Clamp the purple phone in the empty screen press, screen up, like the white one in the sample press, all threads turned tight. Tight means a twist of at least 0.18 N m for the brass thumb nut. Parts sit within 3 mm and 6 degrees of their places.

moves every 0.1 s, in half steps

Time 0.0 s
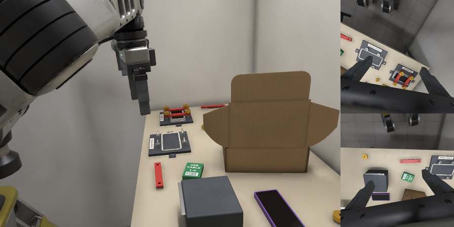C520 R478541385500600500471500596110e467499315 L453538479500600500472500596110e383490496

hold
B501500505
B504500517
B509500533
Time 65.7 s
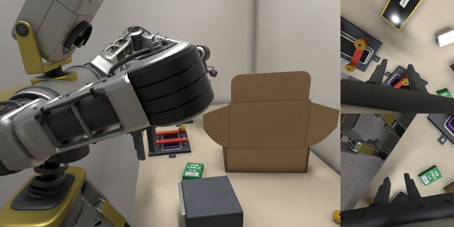C520 R477578393500600500563500578032e497515324 L520583486486599492549500413046e463511516

L553500562493398509500
L554500561492398507500
L556500560490400503500
L559500560489400502500
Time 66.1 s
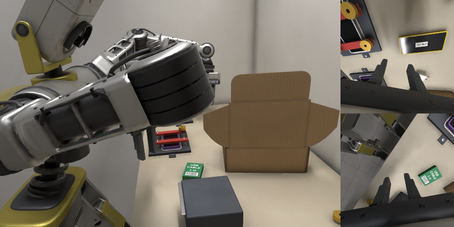C520 R477578393500600500563500578032e497515324 L532583499493597476596500472046e466514516

L558500563488398500500
L559500565487398498500
L560502567488398495500
L560508567491400493500
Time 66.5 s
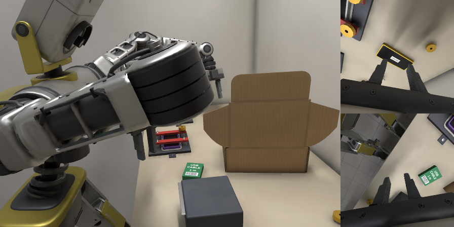C520 R477578393500600500563500578032e497515324 L545583513516594470588500547046e467517516

L558520566492400491500
L553528562492402491500
L538534545495418491500
L521534525498442492500
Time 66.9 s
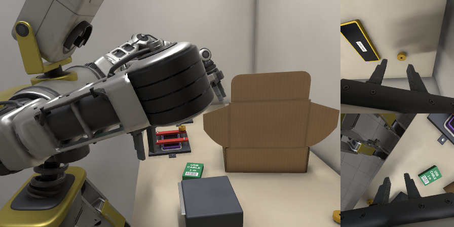C520 R477578393500600500563500578032e497515324 L555587525537591482542500591046e468518516

L508522509500468496500
L501508502
hold
hold
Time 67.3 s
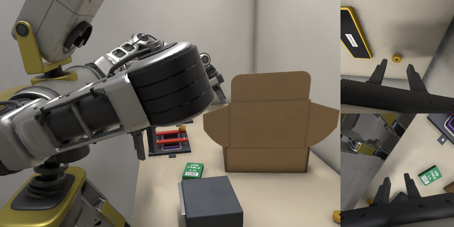C520 R477578393500600500563500578032e497515324 L557591527542590490522500597046e468518516

L508516498500500500496
L516532495
L518538494
L516534495
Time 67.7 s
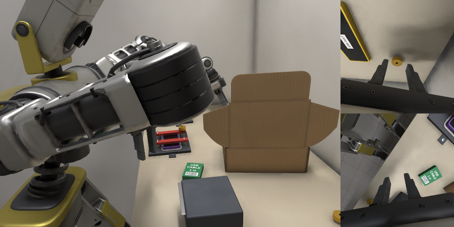C520 R477578393500600500563500578032e497515324 L560597526542590490523500597042e471521515

L512528497e521512488
L511520498e519508489
Le509504495
L502502499
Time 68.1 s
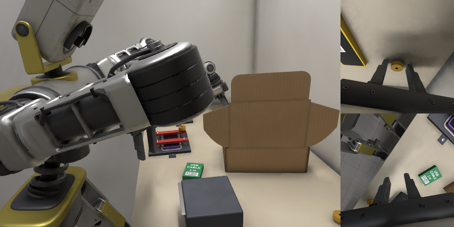C520 R477578393500600500563500578032e497515324 L562601526542590490522500597042e475523513

hold
L500500500500500500477
hold
hold
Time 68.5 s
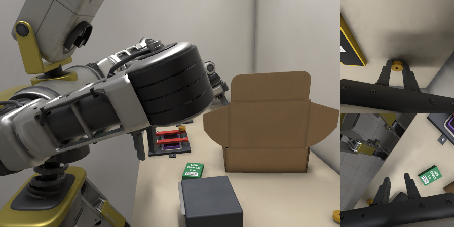C520 R477578393500600500563500578032e497515324 L562601526542590490523500597025e475523513

hold
hold
L500500500500500500492
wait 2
L496476498500506500500
L491448493500512500500
L481428476500522500500
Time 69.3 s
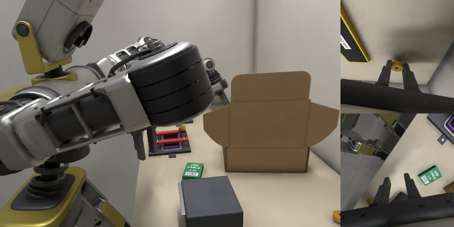C520 R477578393500600500563500578032e497515324 L561596525542590488527500596025e473521514

L467422457500534500500
L453436432500540500500
L440460415498540501500e444470519
L434482404498540501500
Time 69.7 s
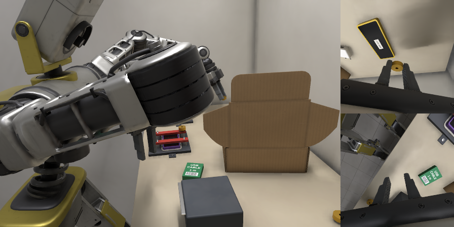C520 R477578393500600500563500578032e497515324 L551583512538590478552500586025e462513518

L430494402500540500500
L429500400501542502500
L429500400499542503500
L430500402498540501500
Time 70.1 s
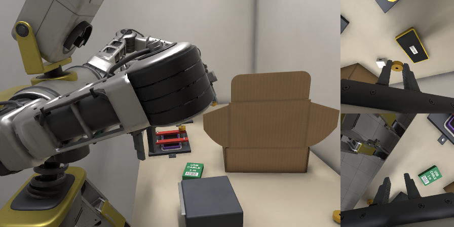C520 R477578393500600500563500578032e497515324 L538582493530590469573499568025e452513521

L429502403498540501500
L429502403500542500500e491494501
L430500402500542500500
L430500404498540501500
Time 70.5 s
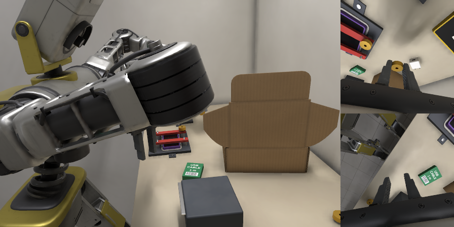C520 R477578393500600500563500578032e497515324 L521582469518590461592499539025e450512522

L431504406498540501500
L435510410498538501500
L442518421498534501500
L458526444500526500500
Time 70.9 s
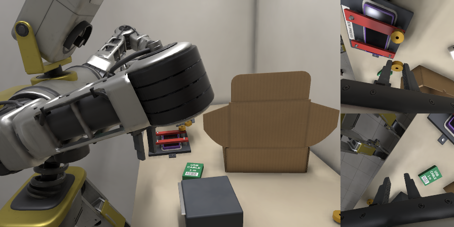C520 R477578393500600500563500578032e497515324 L508583451507590457599500515025e455509519

L476528468500518500500
L492518486498510501500
L498506497
hold
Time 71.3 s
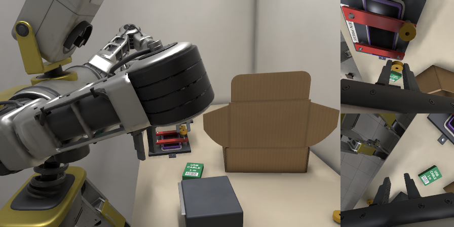C520 R477578393500600500563500578032e497515324 L503588445501590456600500503025e459508517

hold
L501510502
L501520502
L501522502
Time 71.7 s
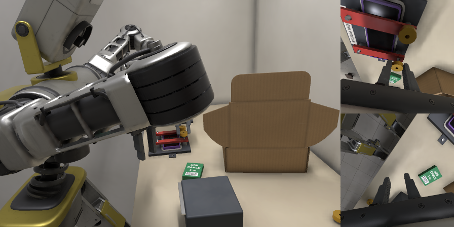C520 R477578393500600500563500578032e497515324 L504591445501590456600500503025e459509517

L500516500
L500508500
hold
hold
L500500500
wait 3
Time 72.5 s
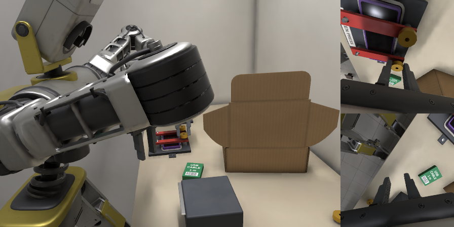C520 R477578393500600500563500578032e497515324 L504592445501590456600500503025e460509517

L500500500500500500517
hold
hold
hold
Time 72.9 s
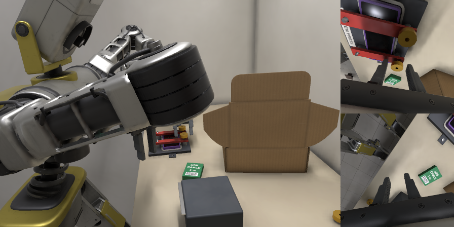C520 R477578393500600500563500578032e497515324 L504592445501590456600500503042e460509517

L500500500504500500500
L500502500516500500500
L500504500526500501500
L499502498531500501500
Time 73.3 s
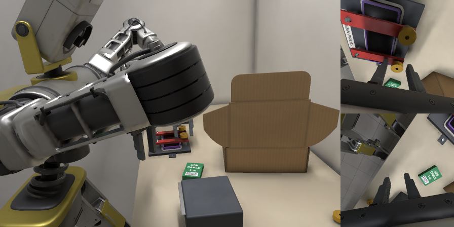C520 R477578393500600500563500578032e497515324 L504593445501595469600500503042e464503512

L499500498531500501500e535458449
L500500500529500502500e535474456
L500502500529500502500e534484459
L500502500530500499500e535488456
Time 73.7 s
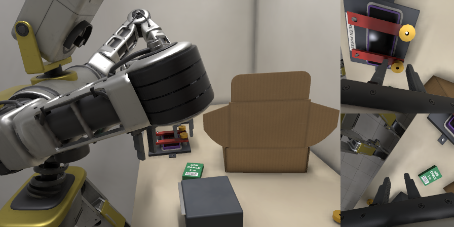C520 R477578393500600500563500578032e497515324 L503593445500600492600500503042e472496501

L502500499525500499500e530492464
L500500500
L500502500503500501500
hold
